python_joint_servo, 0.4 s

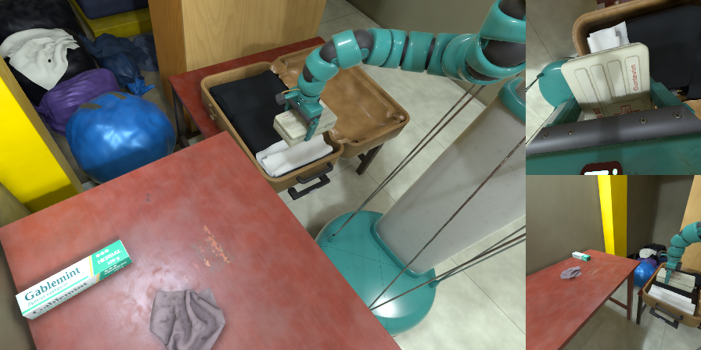R joints 52 -3 29 29 56 -31 -27, 227 -470 721, 0 0 -100, -4 -100 0, 102. Torso joints 771. Camera 812 -13 1480, -41 -39 -82, -81 58 13
arm.servo_j([0.903, -0.060, 0.504, 0.506, 0.981, -0.546, -0.479])
arm.gripper.move(0.102)
torso.move(0.771)

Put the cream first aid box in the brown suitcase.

arm.servo_j([0.919, -0.058, 0.504, 0.511, 0.984, -0.552, -0.479])
arm.gripper.move(0.088)
torso.move(0.727)
